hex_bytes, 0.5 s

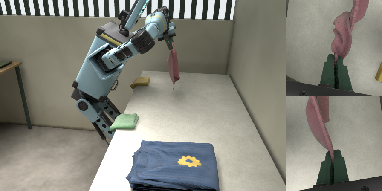R 176 368 1556, 36 92 17, 93 -35 -11, 3. L 204 371 1775, 33 92 -20, -93 35 11, 3. Base. Camera 1540, 0 41 91, 100 0 0

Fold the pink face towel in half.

8498E87127C871F7F3FFF8417C08A677D9A37F1FEE800800800
